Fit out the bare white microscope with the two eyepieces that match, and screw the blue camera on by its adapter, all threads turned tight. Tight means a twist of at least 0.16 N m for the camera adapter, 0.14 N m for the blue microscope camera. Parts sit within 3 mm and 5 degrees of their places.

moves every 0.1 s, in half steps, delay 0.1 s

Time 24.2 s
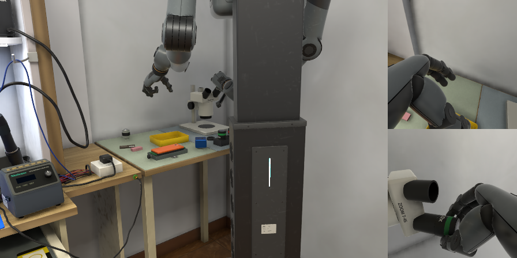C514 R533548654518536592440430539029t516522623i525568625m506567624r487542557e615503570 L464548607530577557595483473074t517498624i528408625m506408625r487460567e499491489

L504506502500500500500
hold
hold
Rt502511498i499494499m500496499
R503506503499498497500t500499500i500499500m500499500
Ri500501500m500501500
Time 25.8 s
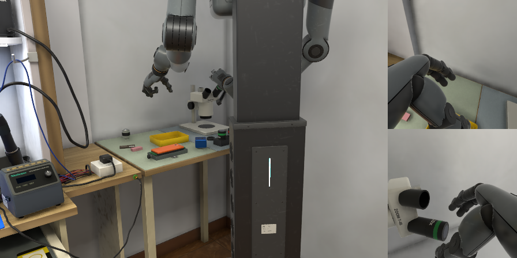C514 R533545642519538591438433541068t517504624i527589625m506588625r487541566e621506563 L464549608530577557595483473074t517498624i528408625m506408625r487460567e499491489

R488542416476502481500
R482556411473502477500
R482558411473500477500
R481558413471500477500
R481560413471502477500
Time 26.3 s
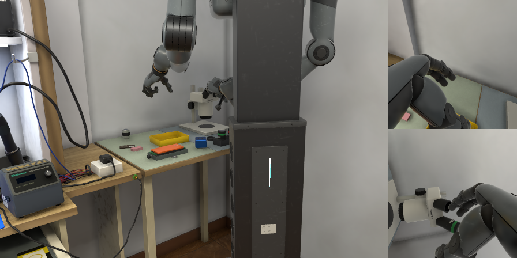C514 R528558618529554579427459555068t517504624i527589625m506589625r487541566e618509546 L464549608530577557595483473074t517498624i528408625m506408625r487460567e499491489

R482560411471502477500
R483558412471502477500
R483558414470500478500e427494477
R481556418472500479500e429492504
R487546434477502482500e430492516
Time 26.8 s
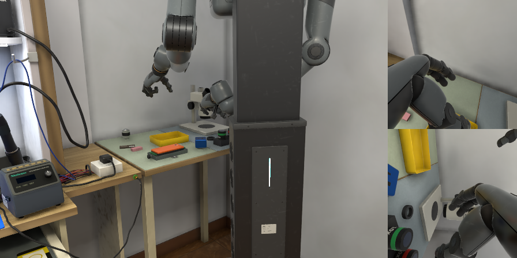C514 R523574594542565563422490562068t517504624i527589625m506589625r487541566e608508537 L464549608530577557595483473074t517498624i528408625m506408625r487460567e499491489

R492534453483502488500e435490513
R498520475490500493500e449490508
Re458492506
R507502499
hold
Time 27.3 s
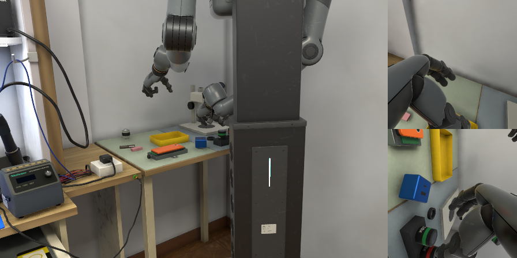C514 R521578587547567558422500563068t517504624i527589625m506589625r487541566e604508539 L464549608530577557595483473074t517498624i528408625m506408625r487460567e499491489

R506504502t500502500m500497500
R513516510t500505500i500497500m500495500e462492516
R521528518500502500500m500495500e468494530
R527534523t500504500m500495500e467494536
R527534523t500504500i500497500m500495500e469494532
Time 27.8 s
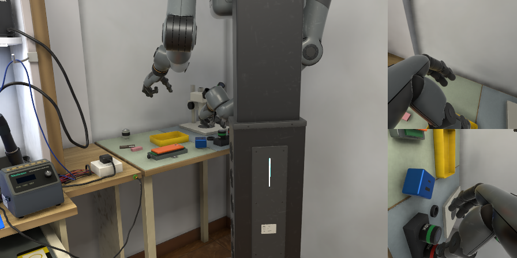C514 R525583590547566558423500563060t517509624i527587625m506583625r487541566e605508544 L464549608530577557595483473074t517498624i528408625m506408625r487460567e499491489

R525534522t500504500m500495500e466492524
R523534523499500502500t500504500i500497500m500495500
R521532522502504505500t500504500i500497500m500495500
R522530520504506506500t500504500i500497500m500494500
R514518513t500504500i500496500m500494500
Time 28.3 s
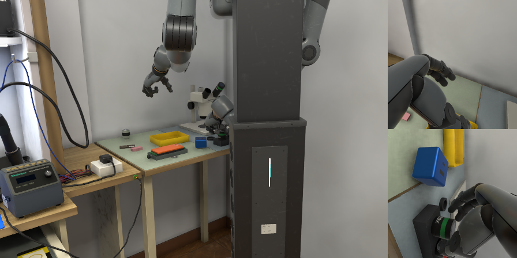C514 R530592596547567558424497565047t517515624i527582625m506575625r487541566e604508549 L464549608530577557595483473074t517498624i528408625m506408625r487460567e499491489

R507506505500500500500t500504500i500496500m500494500
Rt500504500i500495500m500494500
R504500500498498499500t500504500i500495500m500494500
Rt500504500i499494500m500499500
R505502498498498499500t500499500i499493500
